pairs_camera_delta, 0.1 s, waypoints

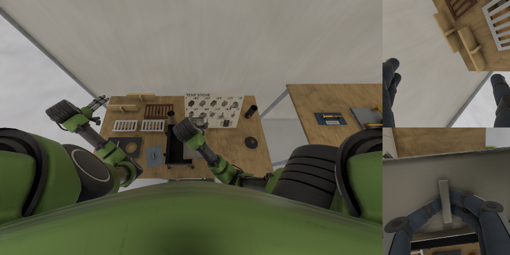R 12 49 717, 15 47 87, 1 88 -48, 5, tips 0 -12 144, 12 10 146, -12 10 146. L -517 -107 731, 10 -43 90, -56 72 41, 126, tips 0 75 145, 12 -74 147, -12 -74 147. Base. Head 0 66. Camera 970, 0 -41 -91

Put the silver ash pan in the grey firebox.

R: position x=-49 y=+11 z=+13 rotation rx=-0.3 ry=+0.2 rz=+0.2 grip=-5 thumb thumb_x=+0 thumb_y=+28 thumb_z=-16 index index_x=+0 index_y=-22 index_z=-12 middle middle_x=+0 middle_y=-22 middle_z=-12 | L: position x=+0 y=+1 z=+0 rotation rx=+0.0 ry=+0.0 rz=+0.0 | base forward=+0 left=+0 turn_left=+0.0 | head pan=+0.2 tilt=+0.0
